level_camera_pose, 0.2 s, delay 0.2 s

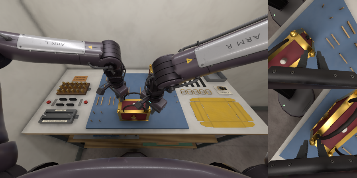R 84 443 227, 0 100 0, -70 0 71, 24. L -81 443 302, 0 100 0, -70 0 71, 24. Base. Head 0 50. Camera 588, 0 77 64, 100 0 0
R521611307500600500430500571024 L480611325500600500430500571024 B500500500 E500500

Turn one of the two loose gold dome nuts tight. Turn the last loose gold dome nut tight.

R521611307500600500496500600000 L480611325500600500496500600000
